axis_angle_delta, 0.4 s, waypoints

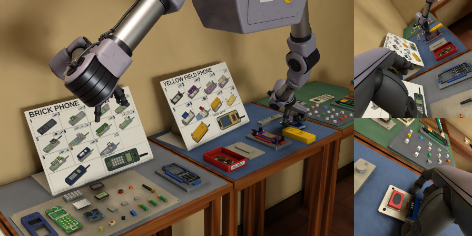R 282 -620 5, 7 0 -100, -14 -99 -1, 35, tips 15 12 112, 24 80 114, 5 44 74, -11 40 66, -27 38 59. L 320 281 293, 0 -17 -99, -18 97 -17, 96, tips 15 12 123, 26 -105 124, 5 -106 125, -16 -106 122, -40 -102 103. Base. Camera -832 924 767, 73 -58 -36, -63 -78 -3

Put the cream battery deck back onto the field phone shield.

right position: 0.0 0.0 -0.1; rotation: 0.15 0.46 0.87 0.9; gripper: 2.8; thumb: 0.0 0.5 -0.4; index: -0.1 -0.5 -0.4; middle: 0.0 0.0 -0.1; ring: 0.0 0.0 0.0; little: 0.0 0.0 0.0
left position: 0.0 0.0 0.1; rotation: -0.17 0.19 0.97 0.2; thumb: 0.0 0.0 0.0; middle: 0.0 0.0 0.0
